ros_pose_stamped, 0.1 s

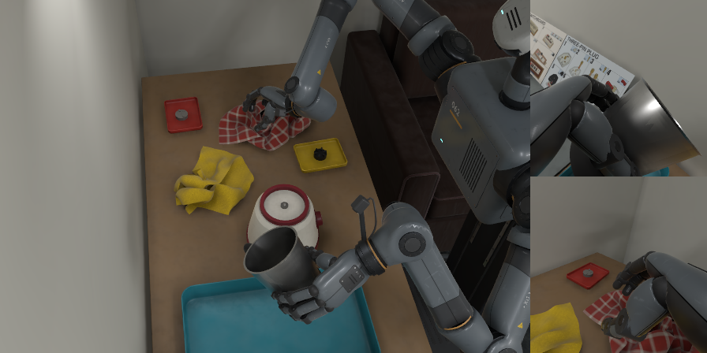R 515 -351 128, 50 -14 -86, 16 -96 25, 47, tips 17 15 123, 26 78 125, 6 78 124, -13 40 67. L 589 244 310, 61 -49 -62, -62 -78 1, 90, tips 16 24 117, 27 -83 125, 6 -82 126, -16 -83 122. Camera 769 745 1241, -16 -62 -77, -97 24 1
right_pose: {position: {x: 0.5153, y: -0.3510, z: 0.1280}, orientation: {x: 0.957, y: 0.109, z: 0.249, w: 0.101}}
right_gripper: {position: 0.0466}
right_thumb: {thumb_x: 0.0171, thumb_y: 0.0152, thumb_z: 0.1234}
right_index: {index_x: 0.0264, index_y: 0.0783, index_z: 0.1250}
right_middle: {middle_x: 0.0056, middle_y: 0.0783, middle_z: 0.1242}
right_ring: {ring_x: -0.0131, ring_y: 0.0404, ring_z: 0.0667}
left_pose: {position: {x: 0.5890, y: 0.2439, z: 0.3103}, orientation: {x: 0.851, y: -0.295, z: 0.409, w: 0.146}}
left_gripper: {position: 0.0901}
left_thumb: {thumb_x: 0.0159, thumb_y: 0.0242, thumb_z: 0.1170}
left_index: {index_x: 0.0268, index_y: -0.0827, index_z: 0.1252}
left_middle: {middle_x: 0.0056, middle_y: -0.0820, middle_z: 0.1260}
left_ring: {ring_x: -0.0158, ring_y: -0.0832, ring_z: 0.1215}

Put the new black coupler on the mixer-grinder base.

right_pose: {position: {x: 0.4706, y: -0.3273, z: 0.1211}, orientation: {x: 0.973, y: 0.086, z: 0.201, w: 0.072}}
right_thumb: {thumb_x: 0.0171, thumb_y: 0.0153, thumb_z: 0.1234}
right_index: {index_x: 0.0259, index_y: 0.0785, index_z: 0.1250}
right_middle: {middle_x: 0.0056, middle_y: 0.0778, middle_z: 0.1241}
right_ring: {ring_x: -0.0133, ring_y: 0.0404, ring_z: 0.0663}
left_pose: {position: {x: 0.5885, y: 0.2440, z: 0.3113}, orientation: {x: 0.851, y: -0.294, z: 0.410, w: 0.147}}
left_gripper: {position: 0.0757}
left_thumb: {thumb_x: 0.0158, thumb_y: 0.0008, thumb_z: 0.1247}
left_index: {index_x: 0.0248, index_y: -0.0567, index_z: 0.1202}
left_middle: {middle_x: 0.0056, middle_y: -0.0658, middle_z: 0.1220}
left_ring: {ring_x: -0.0168, ring_y: -0.0772, ring_z: 0.1209}
